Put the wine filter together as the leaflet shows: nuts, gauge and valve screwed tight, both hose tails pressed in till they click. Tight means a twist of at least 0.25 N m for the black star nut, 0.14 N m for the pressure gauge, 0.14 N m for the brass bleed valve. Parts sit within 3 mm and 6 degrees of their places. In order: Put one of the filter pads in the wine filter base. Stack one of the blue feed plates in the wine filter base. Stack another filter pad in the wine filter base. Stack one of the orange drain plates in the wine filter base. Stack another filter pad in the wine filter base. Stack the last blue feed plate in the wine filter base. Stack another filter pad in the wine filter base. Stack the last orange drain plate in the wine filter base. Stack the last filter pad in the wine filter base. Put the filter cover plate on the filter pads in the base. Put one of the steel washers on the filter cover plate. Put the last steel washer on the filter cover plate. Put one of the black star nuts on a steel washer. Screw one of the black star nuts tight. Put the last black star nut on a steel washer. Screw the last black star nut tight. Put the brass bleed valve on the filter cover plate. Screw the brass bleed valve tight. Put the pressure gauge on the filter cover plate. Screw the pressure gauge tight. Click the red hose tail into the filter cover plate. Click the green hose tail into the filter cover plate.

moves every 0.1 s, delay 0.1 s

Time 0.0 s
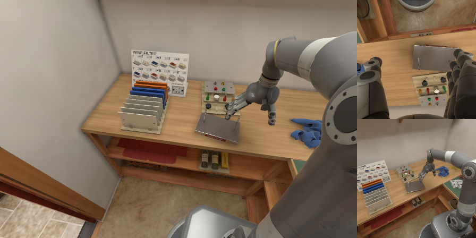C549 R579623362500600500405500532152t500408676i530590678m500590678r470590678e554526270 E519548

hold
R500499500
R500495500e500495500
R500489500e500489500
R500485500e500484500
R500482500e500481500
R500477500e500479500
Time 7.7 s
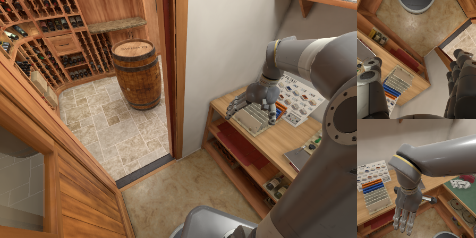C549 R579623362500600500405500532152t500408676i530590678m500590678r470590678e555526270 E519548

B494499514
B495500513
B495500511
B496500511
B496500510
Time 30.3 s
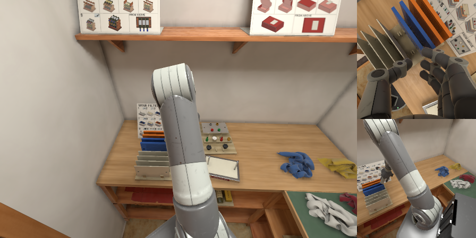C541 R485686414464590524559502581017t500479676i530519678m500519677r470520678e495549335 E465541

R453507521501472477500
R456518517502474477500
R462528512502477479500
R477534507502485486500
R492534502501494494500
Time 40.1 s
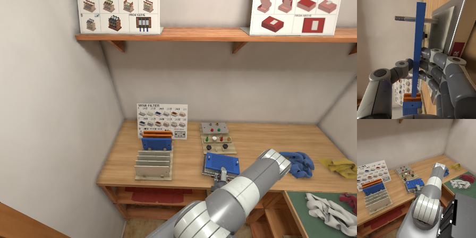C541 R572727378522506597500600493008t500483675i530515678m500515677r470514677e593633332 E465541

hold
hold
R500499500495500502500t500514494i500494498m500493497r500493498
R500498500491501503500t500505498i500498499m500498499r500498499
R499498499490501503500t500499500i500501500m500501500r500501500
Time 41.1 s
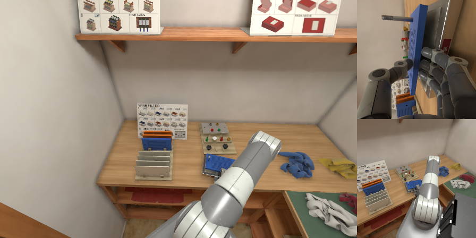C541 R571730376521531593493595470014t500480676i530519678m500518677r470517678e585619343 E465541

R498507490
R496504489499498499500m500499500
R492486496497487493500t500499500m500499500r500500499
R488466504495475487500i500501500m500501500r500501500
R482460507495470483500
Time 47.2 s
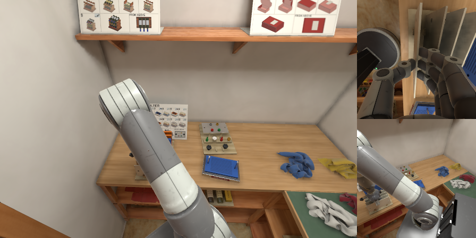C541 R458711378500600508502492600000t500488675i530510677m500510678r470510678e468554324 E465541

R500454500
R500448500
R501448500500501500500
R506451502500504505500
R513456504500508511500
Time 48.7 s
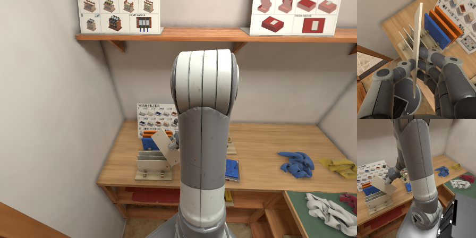C541 R495665383444577531564517575000t500488675i530510678m500510678r470510678e513532309 E465541

R552509502499525523500
R551511501499525522500
R550514500499525522500
R548516499499526522500
R547517498499526522500
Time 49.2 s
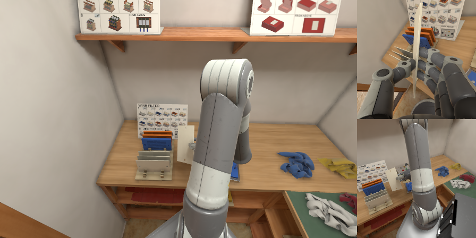C541 R524669385438551559578549540000t500488675i530510678m500510678r470510678e530544329 E465541

R544518497499526522500
R542520497499526522500
R540522496500527522500
R537523495500527521500
R534524494500527520500
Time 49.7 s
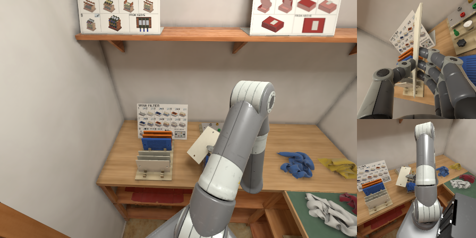C541 R550679385458529586560580502000t500488675i530510678m500510678r470510678e556564341 E465541

R531526494501527520500
R527528493501527520500
R523530492501527520500
R517532491502527519500
R512533491502525517500
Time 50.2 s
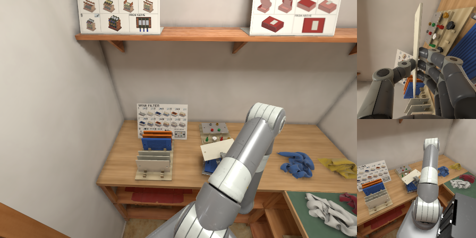C541 R568694382498519598519596481000t500488675i530510678m500510678r470510678e574586344 E465541

R506531493501517512500
R501526497500509506500
R499514499500504502500
R499504500
hold
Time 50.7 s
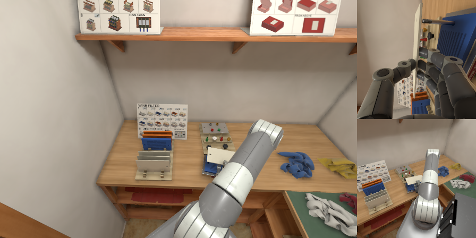C541 R572708378522519596496598482000t500488675i530510678m500510678r470510678e581605345 E465541

hold
hold
hold
R499499500
hold
hold
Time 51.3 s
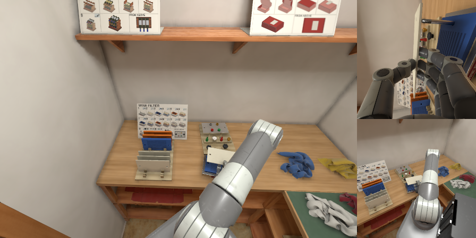C541 R572708378522519596496598481000t500488675i530510678m500510678r470510678e580605345 E465541

hold
R500503501
R500507502500500499500
R500507501
R500505500
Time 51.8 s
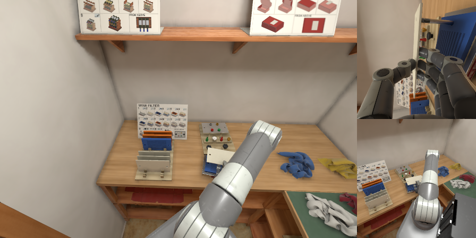C541 R572710379522519596497598481000t500488675i530510678m500510678r470510678e580606345 E465541

R500504500
R500503501
R500502500
R500501499
R499501498
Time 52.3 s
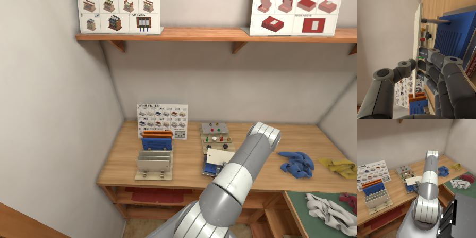C541 R572712379522519596497598481000t500488675i530510678m500510678r470510678e581609345 E465541

R499501498
R500503500
R500504501
hold
hold
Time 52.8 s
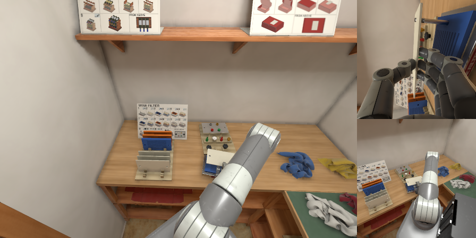C541 R572713379522519596497598481000t500488675i530510678m500510678r470510678e581610346 E465541

hold
R500510500497500501500
R500521500494500501500
R500524501493500501500
R501522501493500502500
R501519500494500502500
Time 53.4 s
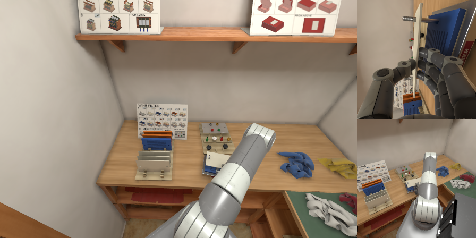C541 R572721379522526594495597475000t500488675i530510678m500510678r470510678e578613348 E465541

R500514500496500501500
R500507500
hold
R500500500499500500500
hold
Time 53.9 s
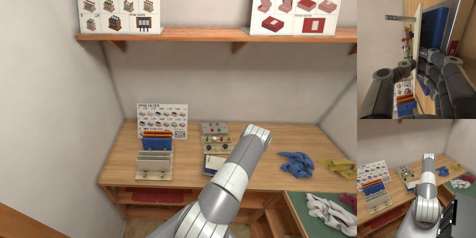C541 R572727379521531593494595469000t500488675i530510678m500510678r470510678e577615350 E465541

hold
R500496500499500501500t500514494i500493497m500492497r500493497
R500494500498500501500t500505498i500498499m500497499r500497499
R499496498499500501500t500499500i500501500m500501500r500501500
R499500497t500498500i500502500m500502500r500502500
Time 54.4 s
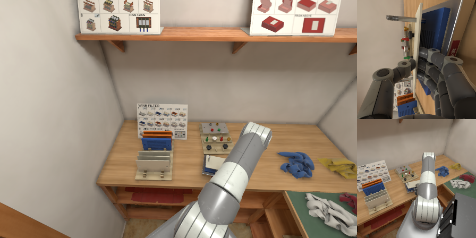C541 R572726379521534592493594467000t500488676i530511678m500510678r470510678e576612350 E465541

R499502495t500497500i500503500m500503500r500503500
R498504493t500496500i500504500m500504500r500504500
R498505492t500493500i500507500m500507500r500507500
R498506491r500506500
R498506490
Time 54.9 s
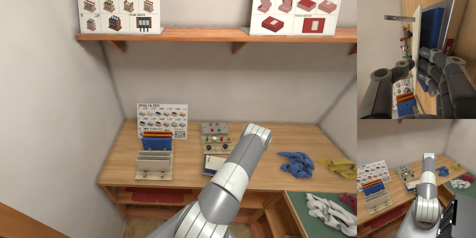C541 R571728376521534592492594467009t500483676i530516678m500515678r470515678e577614349 E465541

R496501491499499499500
R489483499496490494500m500501500r500501500
R482465508492479490500
R476459516491473487500
R472460520492471486500
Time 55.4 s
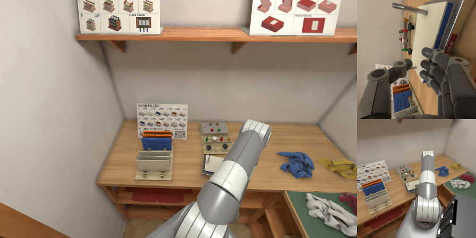C541 R566722375509539592506592461017t500479676i530520678m500519678r470519678e573605351 E465541

R469463524493470486500
R467466526493469486500
R465470528494468486500
R464473530496468486500
R464476532497468487500
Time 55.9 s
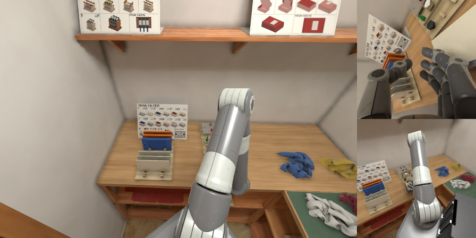C541 R548702388471553580552579467018t500479676i530520678m500520678r470520678e546572352 E465541

R463478532497468487500
R462480533498468487500
R461482534498468487500
R460484534499469487500
R459485535500469487500
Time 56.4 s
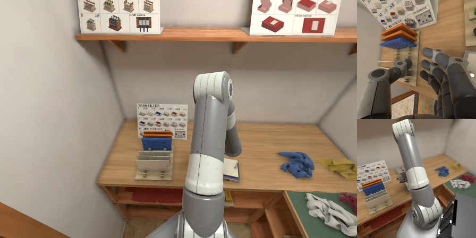C541 R529692403447566553578563501018t500479676i530520678m500520678r470520678e524558347 E465541

R459488534500469487500
R458490535501469487500
R458492535501470487500
R457493535501470487500
R456495534502470486500
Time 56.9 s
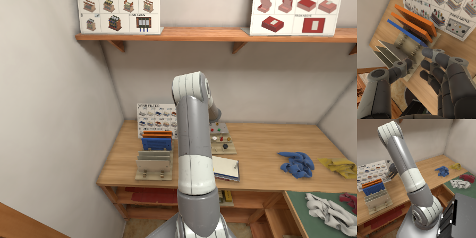C541 R503685423444582516574540554018t500479676i530520678m500520678r470520678e508561349 E465541

R456498534503471486500
R456501534504471486500
R457503533505472485500e467537514
R458506531505473484500
R458510529506475484500
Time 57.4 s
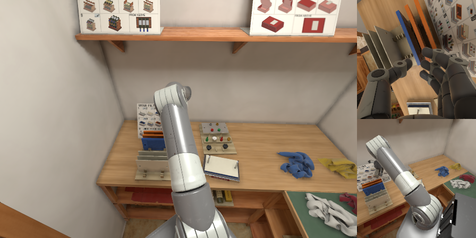C541 R480685442467594494540520589018t500479676i530520678m500520678r470520678e492577357 E465541

R460517527508477484500
R463525524510479484500
R473531516509486488500
R486533508506494493500
R497523503503498498500
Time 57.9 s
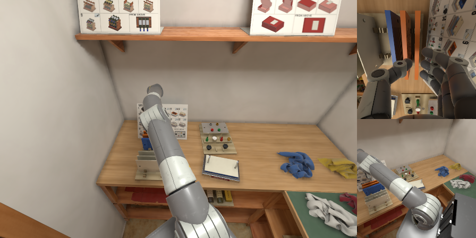C541 R460696455498600499504501600018t500479676i530520678m500520678r470520678e477601361 E465541

R501510501
hold
hold
hold
hold
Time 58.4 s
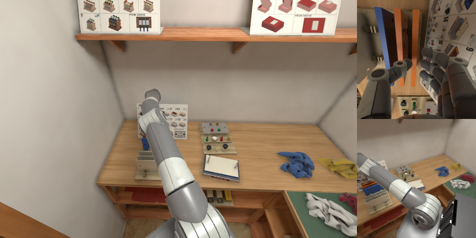C541 R459702456500600501502499600018t500479676i530520678m500520678r470520678e476605361 E465541

hold
R501500500
hold
hold
R500507499
R500515498
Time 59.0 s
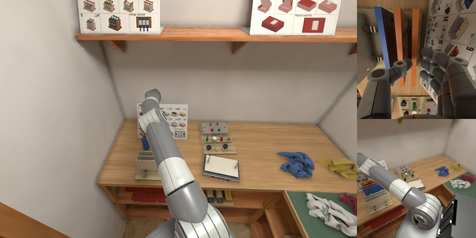C541 R459702456500600501502499600018t500479676i530520678m500520678r470520678e476605361 E465541

R501516498500500499500
R501511499
R500508501
R500508502
R500509502
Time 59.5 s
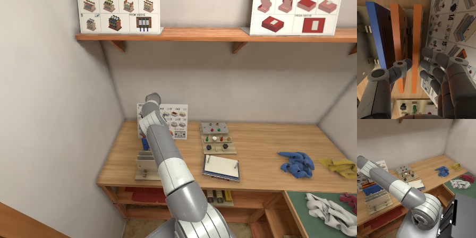C541 R460709455500600501502499600018t500479676i530520678m500520678r470520678e475609362 E465541

R500508502
R500504501
hold
R500500500
hold
Rt500504500i500496500m500495500r500495500
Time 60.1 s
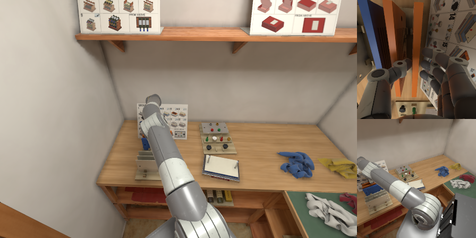C541 R460712456500600501502499600018t500478676i530520678m500520678r470520678e476612363 E465541

Rt500505500
R500500499t500501500i500495500m500495500r500495500
R500501499t500499500i500495500m500494500r500494500
R500501499i500495500m500499500r500499500
Ri500495500
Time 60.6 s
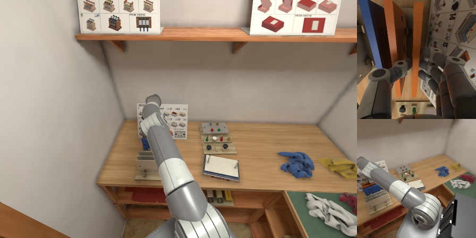C541 R460712456500600502502498600011t500479676i530514678m500514679r470514679e476611363 E465541

Rt500505499i500499500m500497499r500497499
Rt500513495i500496497m500493497r500493497
Rt500519492i500492496m500489496r500489496
Rt500521491i500490496m500488496r500488496
Ri500490496m500489496r500489496
hold
R499500499
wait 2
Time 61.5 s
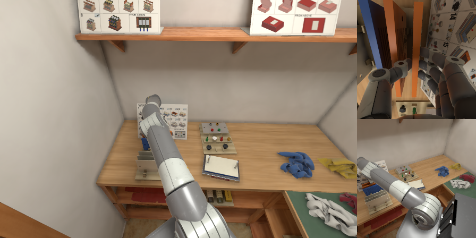C541 R460712455501600502502498600008t500481676i530513678m500512678r470512678e476611362 E465541

hold
R500498500
R500494500
R500486500
R500477500
R500462500
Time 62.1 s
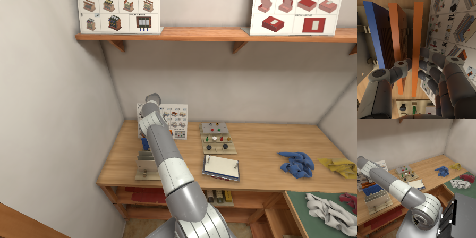C541 R459709455500600502502498600008t500481676i530513678m500512678r470512678e476609362 E465541

R500450500
R500444499
R502446498499501501500
R508448497499504504500
R517452495499507508500e512464492
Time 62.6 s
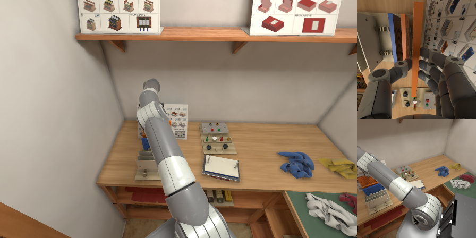C541 R460682455499600502504498600008t500481676i530513678m500512678r470512678e476594359 E465541

R527463489498513513500
R534474483498517516500
R538483479499519518500
R540488477500520519500
R543492475500522520500
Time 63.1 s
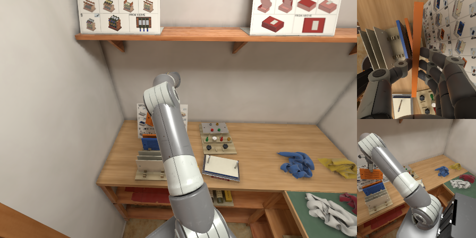C541 R476666447472596505532505595008t500481676i530513678m500512678r470512678e487570351 E465541

R545496473501524521500
R548499471501525522500e537471482
R547502469501525522500
R547504469501525522500
R546507469501525522500
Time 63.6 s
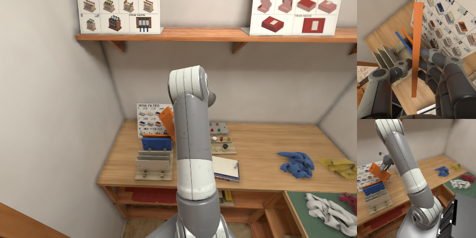C541 R500665432443577528567523571008t500481676i530513678m500512678r470512678e507552341 E465541

R545509470502525522500
R544510469502526522500
R543512469502526522500
R542514469502525522500
R541516469502525522500
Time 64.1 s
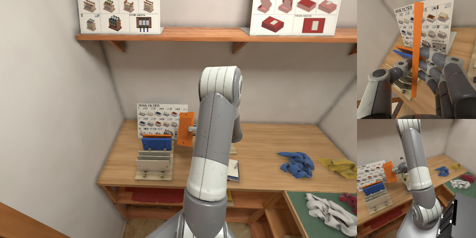C541 R525670416439550562578553535008t500481676i530513678m500512678r470512678e528550338 E465541

R541517469503526522500
R539518469504526522500
R538520469504526522500
R537523470504526522500
R535525470504526523500
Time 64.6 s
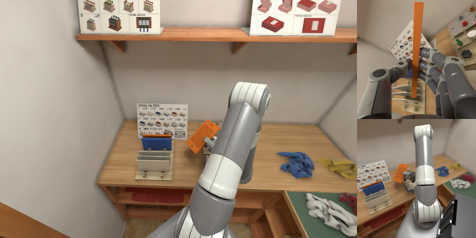C541 R548680399463524590558581503008t500481676i530513678m500512678r470512678e553564343 E465541

R534526471504526523500
R532528471505526523500
R528531473506526522500
R524535475506525522500
R519536479505521519500
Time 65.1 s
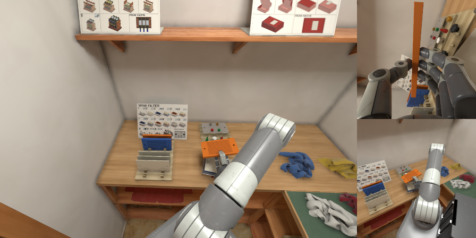C541 R567696384506509599516598491008t500481676i530513678m500512678r470512678e582593339 E465541

R511532486504513511500
R504524494502506505500
R500511498501502502500
R500502500
hold
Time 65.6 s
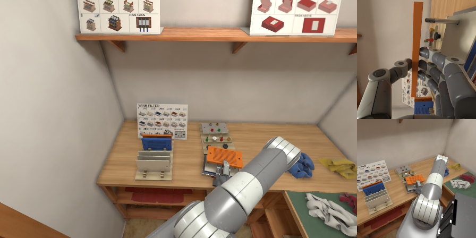C541 R572709378522506597498600494008t500481676i530512677m500512678r470512678e593616332 E465541

hold
R499504500501500500500
R499508499502499499500
R500507499
R501505500
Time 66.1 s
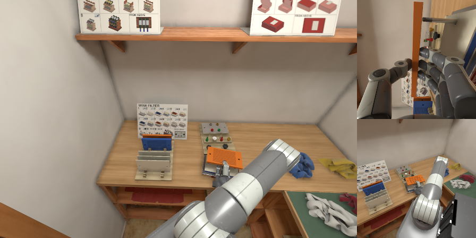C541 R571711378522505598499600495008t500481676i530512677m500512678r470512678e594618332 E465541

R500504501
R500502502
R500501500
hold
R499501498
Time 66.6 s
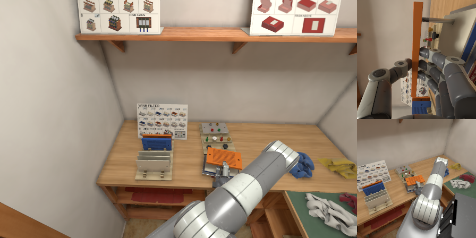C541 R571713379521505598499600495008t500481676i530512677m500512678r470512678e594621332 E465541

R499501498501501500500
R500502500
R501503500
R500502500500499500500
hold
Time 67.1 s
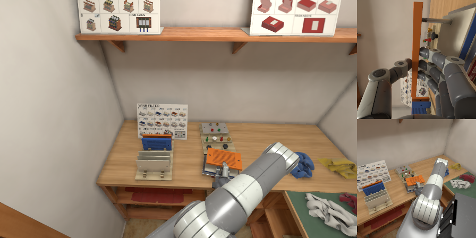C541 R572714378522504597499600496008t500481676i530512677m500512678r470512678e595622331 E465541

hold
hold
R500511500500500500500
R500522500
R500522500499500500500
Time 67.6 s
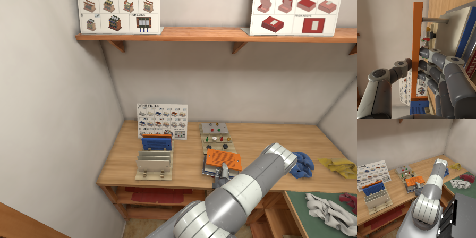C541 R572718379521505598499600495008t500481676i530512677m500512678r470512678e594624332 E465541

R500517500
R499509500
hold
hold
R500499500495501502500t500515494i500493498m500492497r500492497
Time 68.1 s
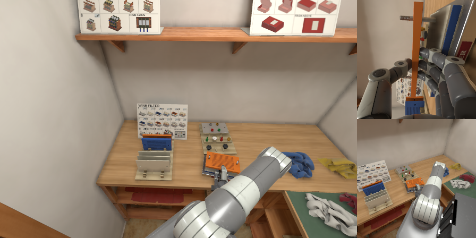C541 R571724378521506598499600494008t500481676i530512677m500512678r470512678e593631333 E465541

R500499500490501503500t500505498i500498499m500497499r500497499
R499501499489500502500t500499500i500501500m500501500r500501500
R499503498489500502500t500498500i500502500m500502500r500502500
R499504495489500503500t500497500i500503500m500503500r500503500
R499505493490501503500t500497500
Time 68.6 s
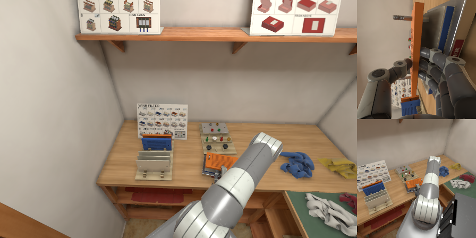C541 R571725378521524595495597477013t500478676i530515678m500515678r470514678e585620342 E465541

R498507492492501501500t500498500r500502500
R498508491495500501500t500501500
R498505490r500500499
R497498489499498499500
R493478491498486493500i500502500m500503500r500503500
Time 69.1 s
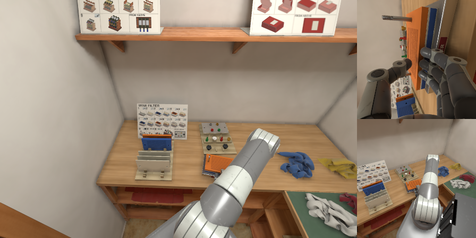C541 R570729373520534592492594467016t500478676i530517678m500517678r470517678e583617345 E465541

R489460495497474488500
R484454498498469485500
R479456500499467484500i500501500
R474460503500467483500
R470464505500468483500
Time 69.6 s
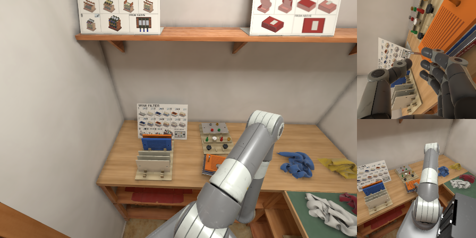C541 R561708371483538591533589469018t500478676i530519678m500519678r470519678e576593345 E465541

R465467507501468483500
R462469509502467482500
R459471510503468482500
R456474511503468482500
R453477512503469481500
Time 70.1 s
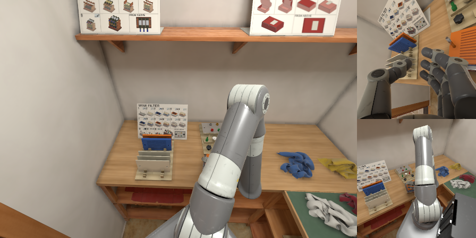C541 R540691374447548570570571504018t500478676i530519678m500520678r470520678e553566344 E465541

R452479513503470481500
R450482513504470481500
R450485514504470480500
R448488514504471480500
R447490514504472480500
